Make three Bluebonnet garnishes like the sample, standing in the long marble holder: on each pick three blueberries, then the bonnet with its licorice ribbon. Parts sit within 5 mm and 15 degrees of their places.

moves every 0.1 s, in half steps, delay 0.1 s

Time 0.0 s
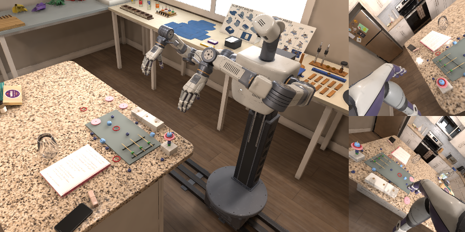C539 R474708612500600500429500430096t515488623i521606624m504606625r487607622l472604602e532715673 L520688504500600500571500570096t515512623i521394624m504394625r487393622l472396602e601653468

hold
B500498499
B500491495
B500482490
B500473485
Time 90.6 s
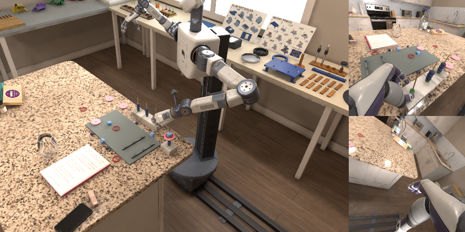C539 R423708758500600500405500467096t515488623i521606624m504606625r487607622l472604602e501715788 L480755556468576557586498550014t515474624i515432626m506457574r490459566l478461559e592689530

L448484456496470490500
L440490454496462488500
L440492458496460488500
L446496462496460488500
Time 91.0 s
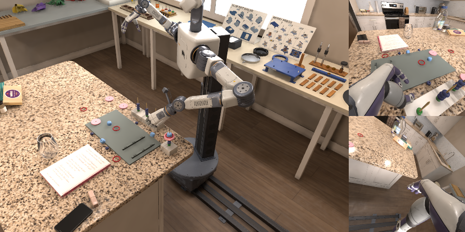C539 R423708758500600500405500467096t515488623i521606624m504606625r487607622l472604602e501715788 L470752548463579549574494567016t515475624i515432626m506456574r490459566l478461559e587690527

L448498466496460488500
L450500468496460488500
L450498470494460488500
L452500472494460488500
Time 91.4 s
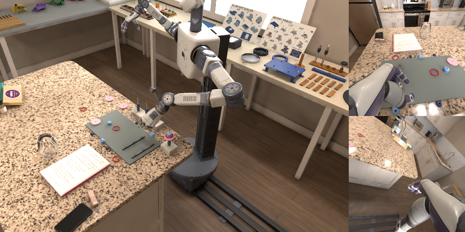C539 R423708758500600500405500467096t515488623i521606624m504606625r487607622l472604602e501715788 L460752540458583536554490584016t515475624i515431626m506456574r490459566l478461559e572688521

L452502472496460488500
L454502474496460488500
L452502474496460488500
L452504474494460486500e400476499
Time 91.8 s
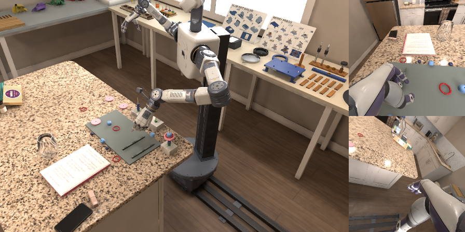C539 R423708758500600500405500467096t515488623i521606624m504606625r487607622l472604602e501715788 L451752534457588522529490595016t515475624i515431626m506456574r490459566l478461559e555684518

L452506472496460486500e400476505
L452506472496460486500e402480511
L452508472496460488500e402484517
L450510472494462488500e402492523
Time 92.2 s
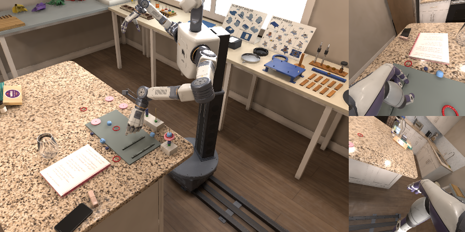C539 R423708758500600500405500467096t515488623i521606624m504606625r487607622l472604602e501714788 L442753528461592509501490600016t515475624i515431626m506456574r490459566l478461559e536680518

L446510472494462488500
L444514470496462486500
L440516468496460488500
L440522466496462488500
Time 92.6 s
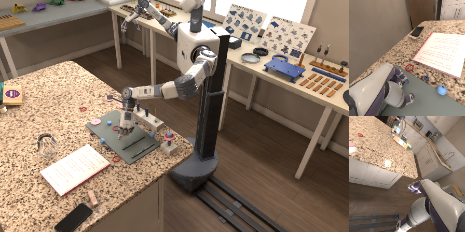C539 R423708758500600500405500467096t515488623i521606624m504606625r487607622l472604602e501715788 L432756521468595497475494597016t515475624i515431626m506456574r490459566l478461559e517680523

L442528468496464490500
L450530474496472490500
L464530480496480494500
L480522488498488496500
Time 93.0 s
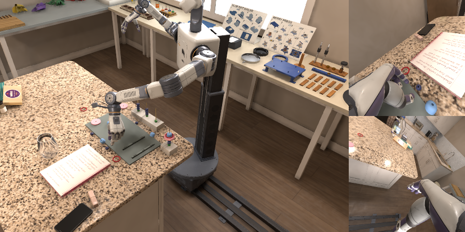C539 R423708758500600500405500467096t515488623i521606624m504606625r487607622l472604602e501715788 L421761515476597489454499589016t515475624i515431626m506456574r490459566l478461559e499684532

hold
hold
L500500500
hold
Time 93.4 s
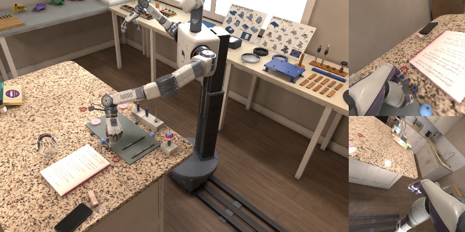C539 R423708758500600500405500467096t515488623i521606624m504606625r487607622l472604602e501715788 L420763514478597488451500587016t515475624i515431626m506456574r490459566l478461559e495687536

L498502498
L492512494
L484524492
L484530492
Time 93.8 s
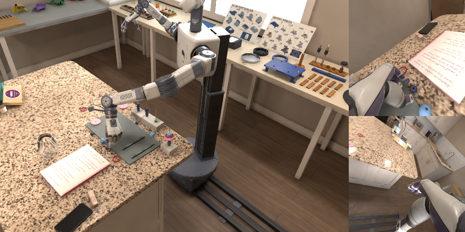C539 R423708758500600500405500467096t515488623i521606624m504606625r487607622l472604602e501715788 L419765514478597488451500587016t515475624i515431626m506456574r490459566l478461559e494687536

L488526496t500494500i500507500
L496516498
Lt500495500i500507500
L500502500t500495500i501507500
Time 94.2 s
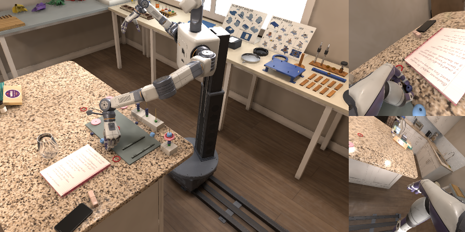C539 R423708758500600500405500467096t515488623i521606624m504606625r487607622l472604602e501715788 L417769513478597488451500587008t515470624i515437626m506457574r490459566l478461559e492690538

Lt500496500i501507500
Lt500498500i501504499
Lt501494498i501507497m500500498r500500499l501500499
Lm500500497r500500497l501500497
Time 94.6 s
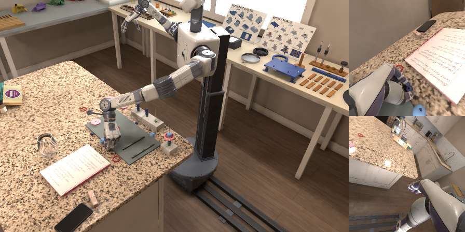C539 R423708758500600500405500467096t515488623i521606624m504606625r487607622l472604602e501715788 L417769513478597488451500587005t515469625i516441626m506456574r490459566l478461559e491691538

Lt501491498i501508498m500500497
L500498500m500500497r500500497l500500498
L502480500m500500497r500500497l500500498
L504458502
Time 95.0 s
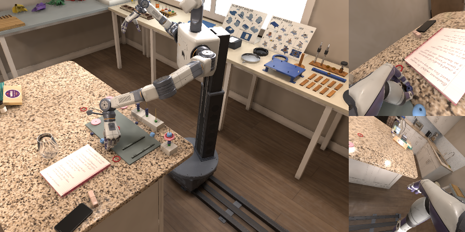C539 R423708758500600500405500467096t515488623i521606624m504606625r487607622l472604602e501715788 L417769513478597488451500587004t515468625i516441626m506456570r490460562l479460556e491691538

L518434512m500500497r500499498l500499498
L536422526
L556420540
L568428550
